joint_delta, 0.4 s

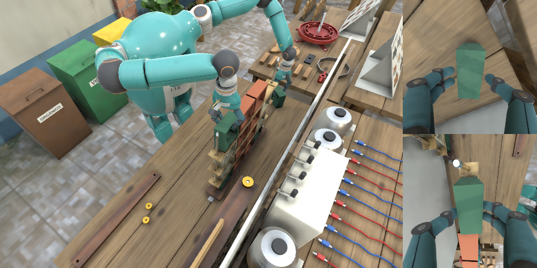R joints 117 49 -86 76 -65 90 38, 519 -103 448, 5 6 -100, -97 -22 -7, 38, tips 0 -28 145, 12 28 146, -12 28 146. L joints 84 90 -121 91 -67 39 68, 376 520 99, 6 -6 -100, 43 90 -3, 56, tips 0 37 145, 12 -36 146, -12 -36 146. Torso joints 486. Base. Camera 839 -498 1049, -46 40 -80, 68 73 -3

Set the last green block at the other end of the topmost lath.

R485468501423526536463485t500522493i500482495m500482495 L498499500500499498501501t500500500i500500500m500500500 B500500500
